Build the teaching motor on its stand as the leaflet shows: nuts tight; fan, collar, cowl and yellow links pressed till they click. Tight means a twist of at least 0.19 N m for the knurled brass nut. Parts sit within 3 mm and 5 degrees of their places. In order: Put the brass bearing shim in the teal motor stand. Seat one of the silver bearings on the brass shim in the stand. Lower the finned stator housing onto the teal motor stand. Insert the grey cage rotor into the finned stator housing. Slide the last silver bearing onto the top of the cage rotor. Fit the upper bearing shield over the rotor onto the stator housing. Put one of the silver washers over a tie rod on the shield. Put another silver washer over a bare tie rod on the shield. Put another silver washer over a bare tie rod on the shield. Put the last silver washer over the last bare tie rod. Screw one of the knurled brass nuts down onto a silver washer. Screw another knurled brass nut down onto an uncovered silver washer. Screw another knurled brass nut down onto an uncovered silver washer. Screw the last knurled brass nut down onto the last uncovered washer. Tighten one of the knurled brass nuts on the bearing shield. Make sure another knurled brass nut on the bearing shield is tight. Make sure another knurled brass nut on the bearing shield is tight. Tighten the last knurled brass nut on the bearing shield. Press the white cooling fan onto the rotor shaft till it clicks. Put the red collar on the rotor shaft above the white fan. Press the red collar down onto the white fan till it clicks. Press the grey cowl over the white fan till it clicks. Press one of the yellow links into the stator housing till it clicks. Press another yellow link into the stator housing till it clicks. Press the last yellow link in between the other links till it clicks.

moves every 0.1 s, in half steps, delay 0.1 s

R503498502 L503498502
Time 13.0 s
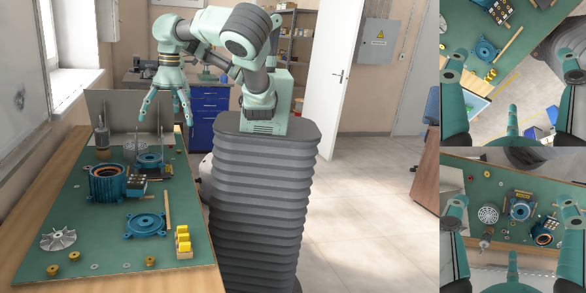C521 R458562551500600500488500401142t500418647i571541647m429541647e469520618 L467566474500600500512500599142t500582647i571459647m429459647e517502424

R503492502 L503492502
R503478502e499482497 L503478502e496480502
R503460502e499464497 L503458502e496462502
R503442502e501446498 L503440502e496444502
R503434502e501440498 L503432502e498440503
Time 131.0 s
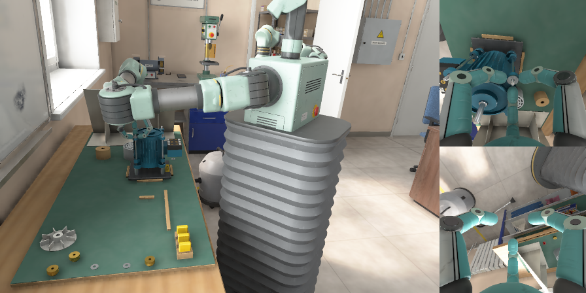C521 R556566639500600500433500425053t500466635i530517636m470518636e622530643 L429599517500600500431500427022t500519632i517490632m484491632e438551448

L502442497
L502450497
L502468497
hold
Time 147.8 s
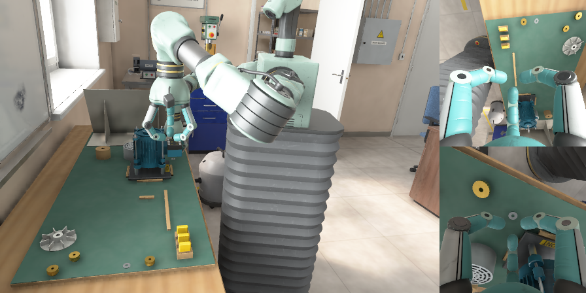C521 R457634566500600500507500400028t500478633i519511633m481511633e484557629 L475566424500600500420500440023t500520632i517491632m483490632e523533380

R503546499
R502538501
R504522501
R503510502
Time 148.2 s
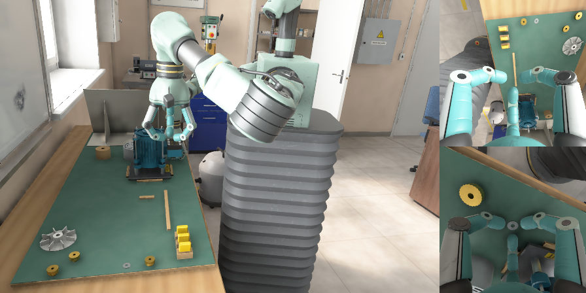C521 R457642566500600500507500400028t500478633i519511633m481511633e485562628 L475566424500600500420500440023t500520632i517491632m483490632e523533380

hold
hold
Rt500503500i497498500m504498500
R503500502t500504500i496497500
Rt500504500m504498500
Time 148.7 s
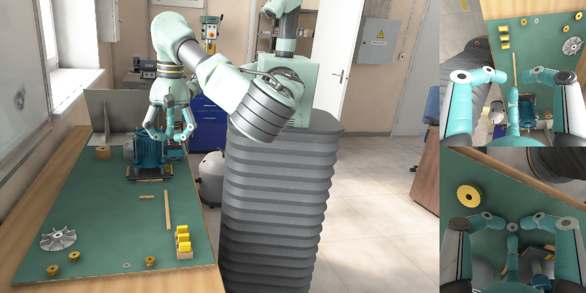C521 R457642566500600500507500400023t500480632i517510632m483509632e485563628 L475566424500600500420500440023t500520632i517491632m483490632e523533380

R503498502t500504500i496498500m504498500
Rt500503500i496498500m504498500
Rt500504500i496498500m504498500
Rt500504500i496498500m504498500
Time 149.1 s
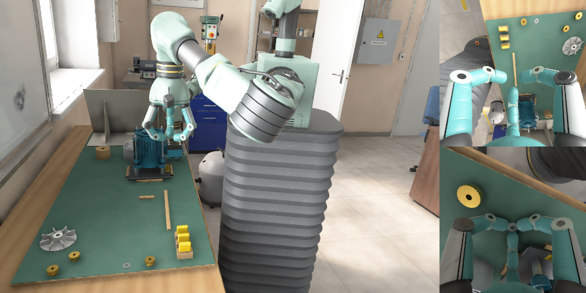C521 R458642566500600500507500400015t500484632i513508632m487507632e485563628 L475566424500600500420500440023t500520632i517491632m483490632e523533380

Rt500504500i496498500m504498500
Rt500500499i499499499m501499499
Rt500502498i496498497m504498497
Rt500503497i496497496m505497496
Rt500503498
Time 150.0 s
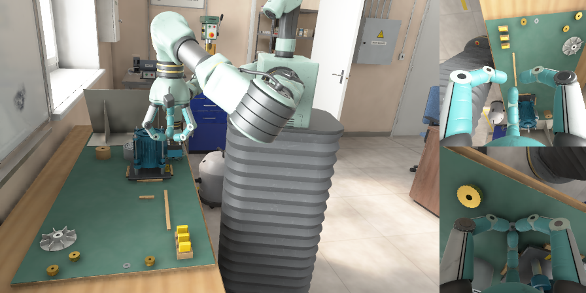C521 R458642566500600500507500400012t500485632i512507632m489507632e485563628 L475566424500600500420500440023t500520632i517491632m483490632e523533380

R502490501
R502482501
R502470501
R502460501 Lt500502500i502498500m498499500
R502440501
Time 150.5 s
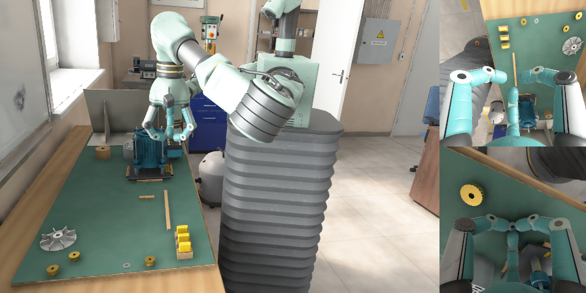C521 R457639566500600500507500400012t500485632i512507632m489507632e485561628 L475566424500600500420500440023t500520632i517491632m483490632e523533380

R503420502
R501396503 Lm499499500
R503382502
R502374501501496498500
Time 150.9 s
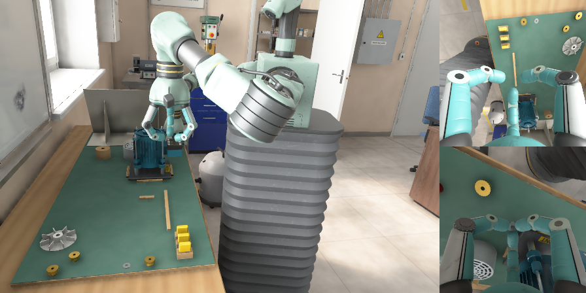C521 R457626566500600500507500400012t500485632i512507632m489507632e484552630 L475566424500600500420500440027t500522632i519489632m481489632e523533380

R501374498501488498500
R499388494501462498500
R498404489500434500500
R493422478500414500500
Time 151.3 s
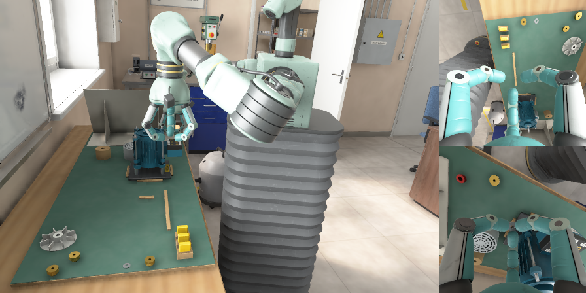C521 R457607565500600500515500401012t500485632i512507632m489507632e484542630 L475566424500600500420500440028t500522632i519489632m481489632e523533380

R487432469500406500500
R481446456500404500500
R476460446500402500500
R473476436500402500500i495498497m503497497
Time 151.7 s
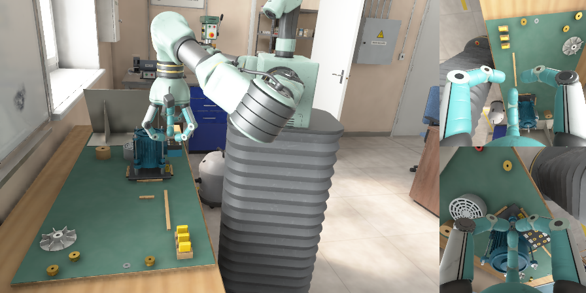C521 R455594559500600500568500426012t500485632i512507632m489507632e480529623 L475566424500600500420500440028t500522632i519489632m481489632e523533380

R473490436500406500500
R478504444500424500500
R483516457500448500500
R492516476500472500500
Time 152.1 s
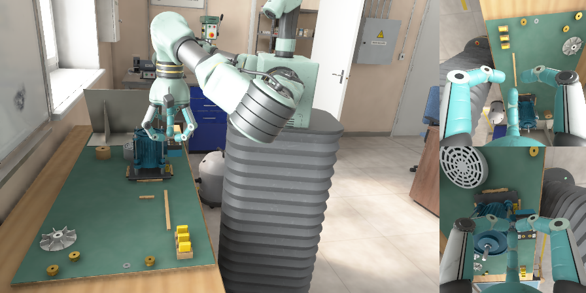C521 R450593550500600500594500465012t500485632i512507632m488506632e476526615 L475566424500600500420500440028t500522632i519489632m481489632e523533380

hold
R501500498
hold
hold
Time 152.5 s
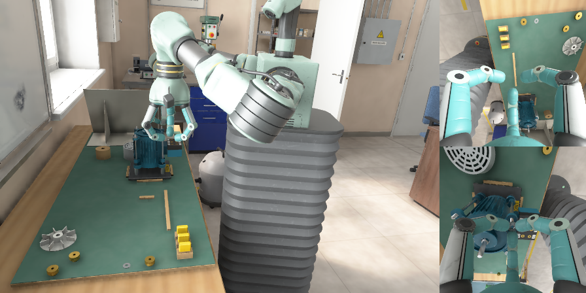C521 R449595546500600501597500477012t500485632i512507632m488506632e474527611 L475566424500600500420500440028t500522632i519489632m481489632e523533380

hold
R501502503
R501506503
R501510503
R501510503
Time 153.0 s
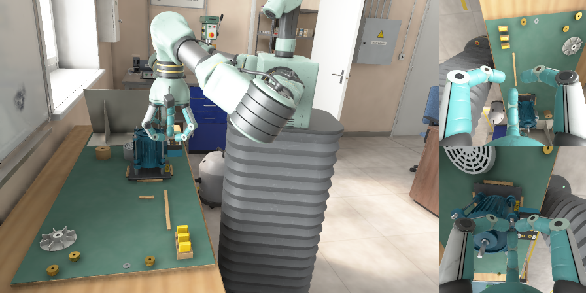C521 R449596546500600501597500477012t500485632i512507632m488506632e474528611 L475566424500600500420500440028t500522632i519489632m481489632e523533380

R503510502
R503510502
R503512502
R502512501
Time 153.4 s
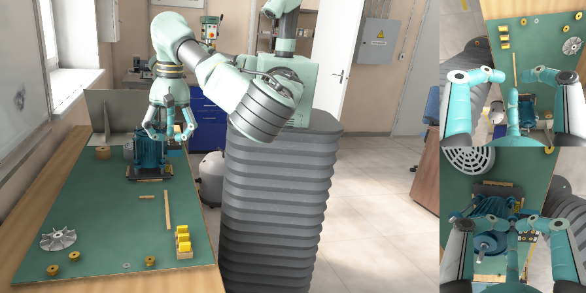C521 R448598546500600501597500477012t500485632i512507632m488506632e473529611 L475566424500600500420500440028t500522632i519489632m481489632e523533380

R502512501
R502510501
hold
R503502502
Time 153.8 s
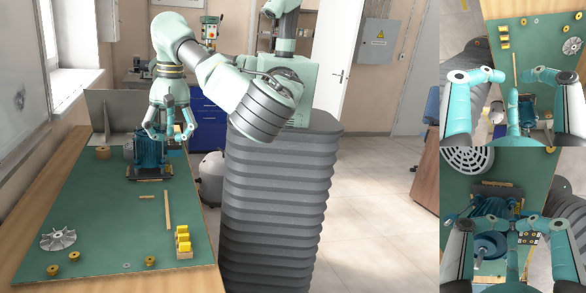C521 R448600546500600501597500477012t500485632i512507632m488506632e473530611 L475566424500600500420500440028t500522632i519489632m481489632e523533380

hold
hold
hold
Rt500502499i496498498m503498499
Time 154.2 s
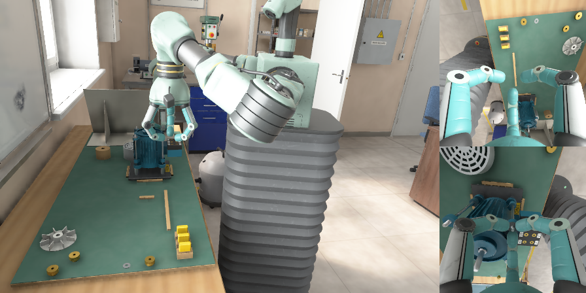C521 R448601546500600501597500477012t500485632i512507632m488506632e473531611 L475566424500600500420500440028t500522632i519489632m481489632e523533380

Rt500501499i499499499m501499499
Rt500499500i501500500m499500500
Rt500498500i502501500m498501500
Rt500496500i503502500m497502500
Rt500496500i504502500m496502500
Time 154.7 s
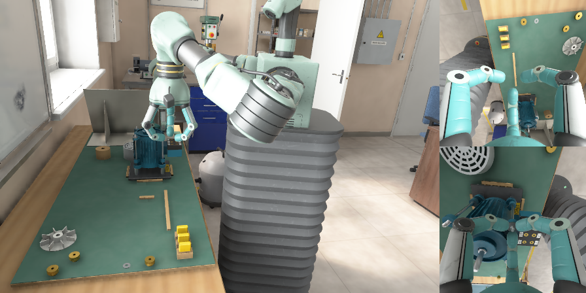C521 R448601546500600501597500477015t500483632i513508632m487507632e473531611 L475566424500600500420500440028t500522632i519489632m481489632e523533380

Ri503502500m497502500
hold
R503494502 L502500501500502500500
R503472502 L496518495500512500500
R506448509 L488540485500522500500
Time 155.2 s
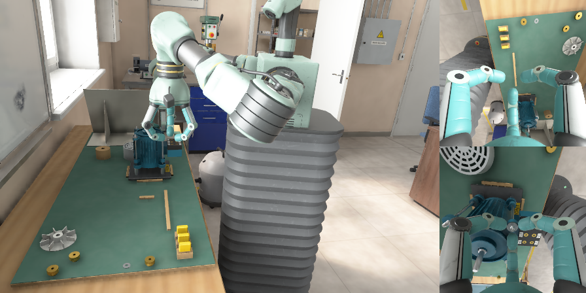C521 R449600546500600501597500477021t500481632i516509632m484509632e473530611 L475566424500600500420500440028t500522632i519489632m481489632e523534380

R515426532i501500500 L479566474500532500500
R531422562 L472586467500534500500
R545428591 L467600463499536502500
R554442609 L465606462499534502500
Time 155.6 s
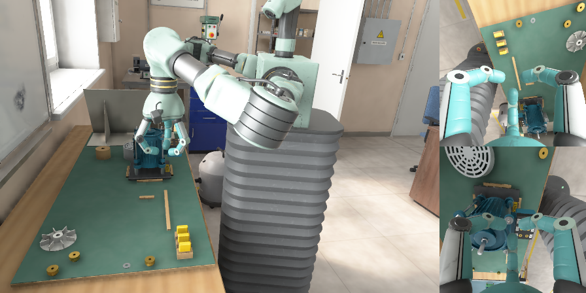C521 R450591550500600501597500477022t500481632i517509632m484509632e476524616 L472576420501600500412501453028t500522632i519489632m481489632e525536379

R558454618 L465610462499536502500
R558460621e588476603 L464610461499534502500
R560464622e596482601 L463612458499534502500
R560464622e602484593 L461612457499534502500
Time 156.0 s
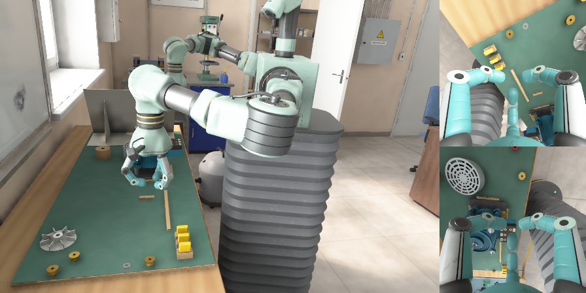C521 R461581572500600500597500477022t500481632i517509632m484509632e494518637 L464597412501600500403501475028t500522632i519489632m481489632e526542379

R560464622 L461612457499536502500
R560464622 L462610460499536502500
R560466622 L465604462499536502500
R558466621 L469594467501534503500
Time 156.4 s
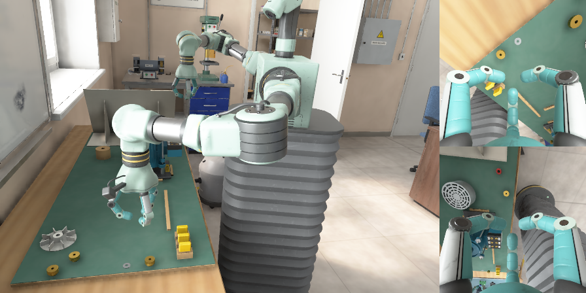C521 R469576590500600500597500477022t500481632i517509632m484509632e508517649 L458614406501600500400501493028t500522632i519489632m481489632e523545380

R558466621 L476576472501534503500
R558466621 L481558478499532502500
R557466616500500500500 L490532486499524502500
R553468608
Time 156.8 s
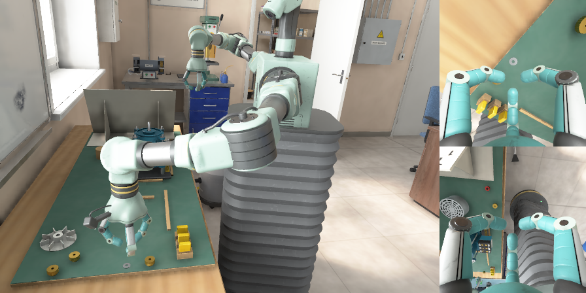C521 R480570613500600500597500477022t500481632i517509632m484509632e534522662 L453630400500600500401500515028t500522632i519489632m481489632e517549382

R544474588
R533480566
R519488539
hold
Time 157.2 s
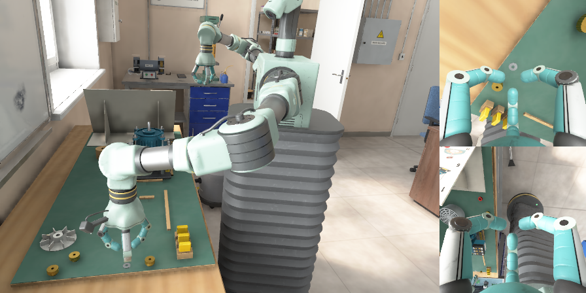C521 R487566626499600499597500477022t500481632i517509632m484509632e543527665 L453631400500600500402500519028t500522632i519489632m481489632e517550382

hold
hold
hold
L502512501
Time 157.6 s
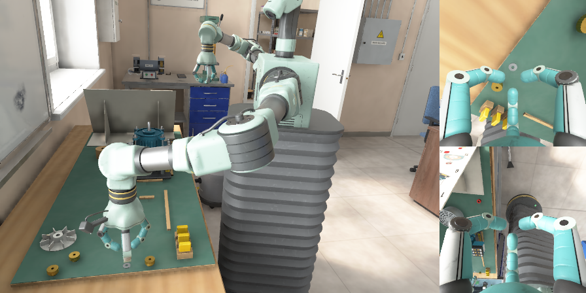C521 R488566628500600500597500477022t500481632i517509632m484509632e545527665 L453631400500600500402500519028t500522632i519489632m481489632e517550382

L503528499
L504544501
L504550501
L502546501e479512510
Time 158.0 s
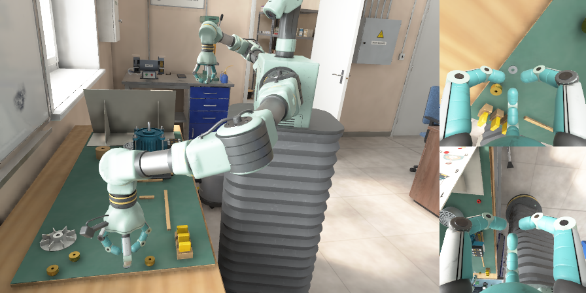C521 R488566629500600500597500477022t500481632i517509632m484509632e545527665 L453636400500600500402500519028t500522632i519489632m481489632e516552383

L502538501e483508508
L503522499e489504505
L503508499
hold
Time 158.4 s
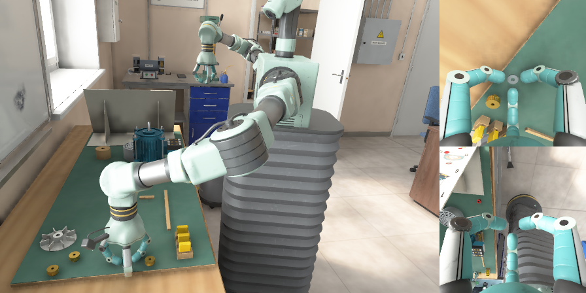C521 R488566628500600500597500477022t500481632i517509632m484509632e545527665 L453642400500600500402500519028t500522632i519489632m481489632e514553383

hold
Li501500501m500500501
Lt500496501i497502501m503502501
Lt500495501m504502501
Li496502500
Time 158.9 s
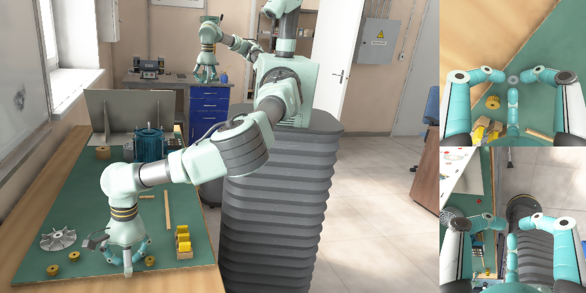C521 R488566629500600500597500477022t500481632i517509632m484509632e545527665 L453642400500600500402500518025t500520633i518490633m482490633e515553383

Lt500496500i495503500m505502500
Lt500496500m505503500
L503500499t500496500i496503500
L503498499t500496500i496503500m504503500
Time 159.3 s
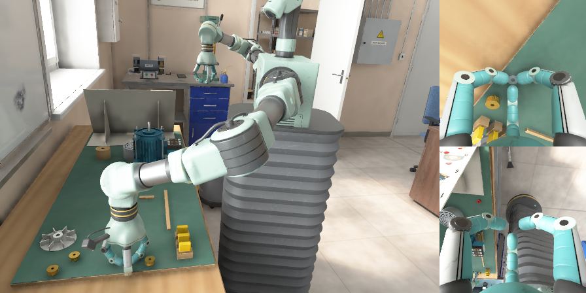C521 R488566629500600500597500477022t500481632i517509632m484509632e545527665 L453642400500600500402500519014t500515633i513492633m487492633e515553383

Lt500496500i496503500m504503500
L503500499t500500499i499501499m501500499
Lt500498498i496502497m503502497
Lt500496496i494503495m505503495
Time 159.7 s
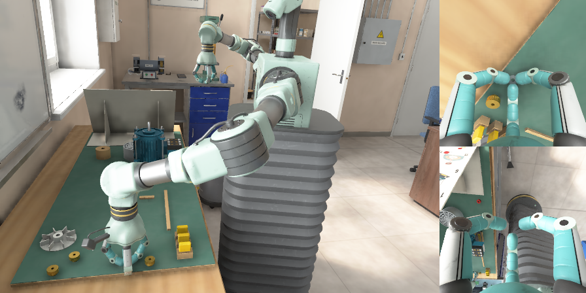C521 R488566629500600500597500477022t500481632i517509632m484509632e545527665 L453642400500600500402500519012t500514633i512493633m488493633e515553383

Lt500496497i495503496m505503496
Lt500496498
Li495503497m505503497
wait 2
Rt500498503i502502503m497502503
Rt500484511i513508511m486509511
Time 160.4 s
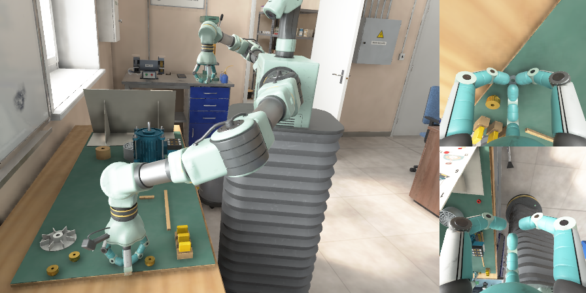C521 R488566629500600500597500477023t500480633i517510633m483509633e545527665 L453642400500600500402500519012t500514633i512493633m488493633e515553383

Rt500463517i533519517m467520517
Rt500448511i546527511m454527511
Rt500459503i540523502m460523502
Rt500474497i524514497m476514497
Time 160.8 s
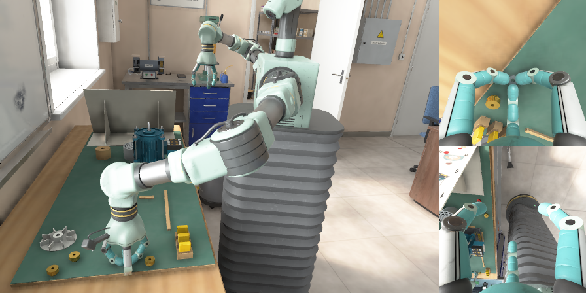C521 R488566629500600500597500477125t500429649i561535649m439535649e545527665 L453642400500600500402500519012t500514633i512493633m488493633e515553383

hold
hold
hold
L503490499
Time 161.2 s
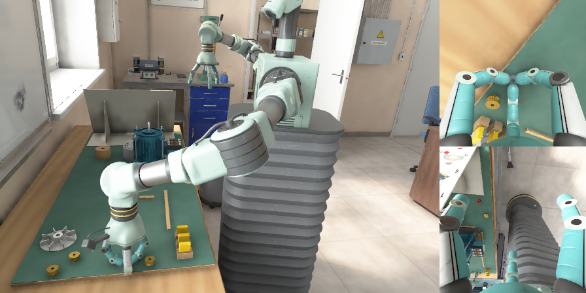C521 R488566629500600500597500477142t500418647i571541647m429541646e545527665 L453642400500600500402500519012t500514633i512493633m488493633e515553383

L502480501
L502464501
Rt500505500i496498500m504498500 L502450508500502500500
Rt500513500i489494500m511494500 L498432525500504500500
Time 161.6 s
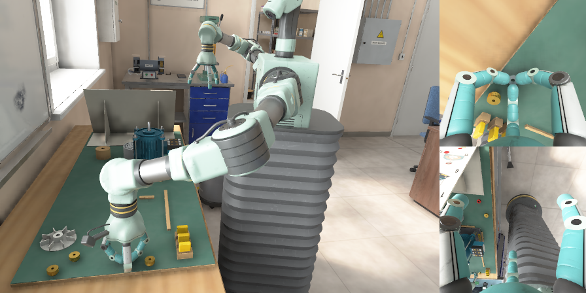C521 R488566628500600500597500477142t500420647i570541647m430541647e545527665 L453638400500600500402500519011t500514633i512493633m488493633e516551383

Rt500512500i490494500m510494500 L492420548
Rt500509500i491495500m510494500 L485416579500506500500
Rt500506500i491494500m510494500 L480422605
Rt500504500i491494500m510494500 L478434622500506500500
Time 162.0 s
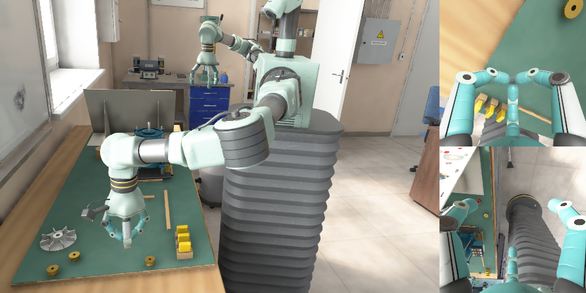C521 R488566628500600500597500477119t500433647i559534647m442534647e545527665 L451626409500600500402500521011t500514633i512493633m488493633e515548383

Rt500505500i491495500m510494500 L476446629
Rt500506500i491495500m510494500 L475452633501506498500
Rt500508500i490495500m510494500 L474454635
Rt500508500i490494500m510494500 L474456635501506498500
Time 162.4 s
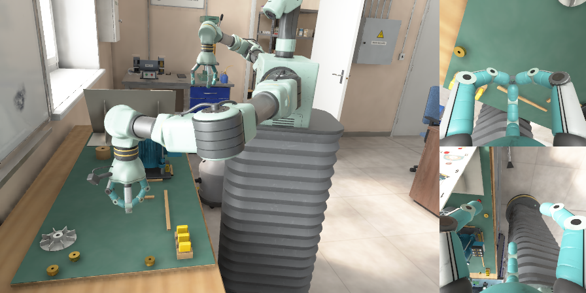C521 R488566629500600500597500477095t500440647i547527647m455526647e545527665 L447617430500600500403500524011t500514633i512493633m488493633e505547388

Rt500509500i490494500m510494500 L474456635e409488567
Rt500508500i490494500m510494500 L474456635500506500500e410484572
Rt500508500i489494500m511494500 L475456633e409478581
Rt500511500i489494500m511494500e497498498 L475458633500506500500e415482590
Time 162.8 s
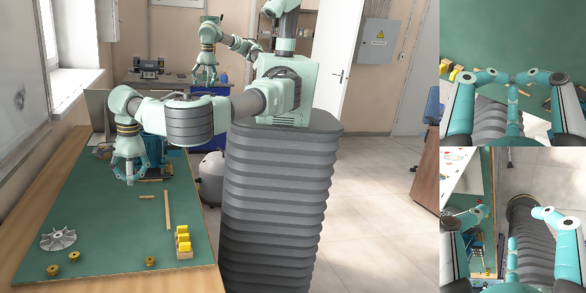C521 R488566629500600500597500477067t500452647i534519647m468518647e545527665 L441609456500600500404500528011t500514633i512493633m488493633e486545402

Rt500512500i489494500m505497500 L475456633
Rt500512500i495497500m505497500 L474452635502506501500
Rt500513500i496497500 L475456633502506501500
Rt500502499i496498499m503498499 L478458632502506501500
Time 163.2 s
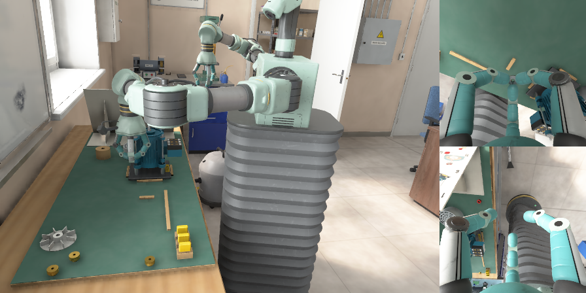C521 R488566629500600500597500477046t500465647i525514647m475515647e545527665 L437603477500600500405500530011t500514633i512493633m488493633e475542414

Rt500504498i492495497m508495497 L475456633502504501500
Rt500502500i499499500m501499500 L475456633500504500500
Rt500506499i497498499m504498499 L475454633500506500500
Rt500506499i496498498m504498498 L477456631
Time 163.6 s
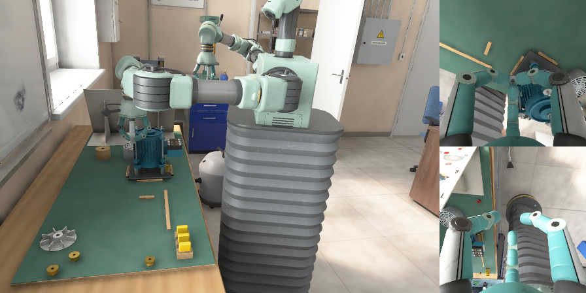C521 R488566629500600500597500477035t500470646i520511646m480512646e545527665 L433596500500600500405500533011t500514633i512493633m488493633e465538433

Rt500499500i502501500m498501500 L477456631502506501500
Rt500500501i504503501m496502501 L477460631
Ri505503502m495503502 L477466631502506501500
L477488624
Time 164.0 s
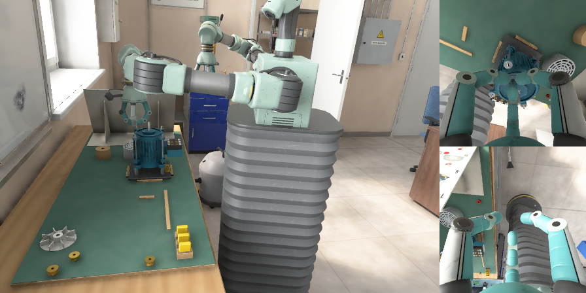C521 R488566629500600500597500477036t500473646i522513646m478513646e545527665 L428588525501600500407501536011t500514633i512493633m488493633e459532462

L478512611502506501500
L485536579502506501500
L494544544
L500536514
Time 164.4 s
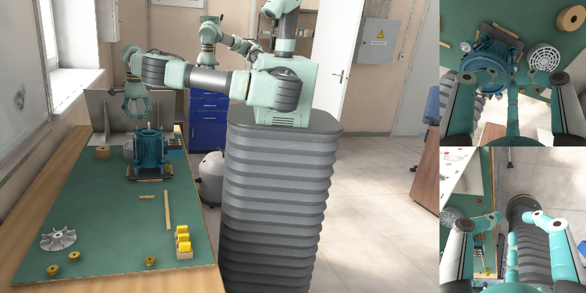C521 R488566629500600500597500477037t500473646i523513647m477513646e545527665 L425592542501600500408501539011t500514633i512493633m488493633e459534480

L502516501501502503500
hold
L504498498
hold
